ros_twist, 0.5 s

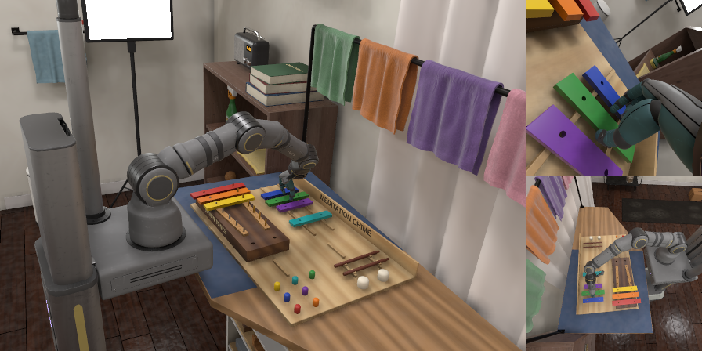R 585 195 42, 12 0 -99, 0 100 0, 20, tips 13 17 104, 13 62 105, 5 37 62. Base. Camera -250 -1035 838, 46 77 -44, 87 -49 4

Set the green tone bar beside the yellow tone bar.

twist: {linear: {x: 0.000, y: -0.001, z: -0.010}, angular: {x: 0.00, y: 0.00, z: 0.00}}
gripper: {position: 0.017}
thumb: {thumb_x: 0.000, thumb_y: 0.008, thumb_z: 0.000}
index: {index_x: 0.000, index_y: -0.008, index_z: 0.000}
middle: {middle_x: 0.000, middle_y: 0.000, middle_z: 0.000}
cmd_vel: {linear: {x: 0.000, y: 0.000}, angular: {z: 0.000}}
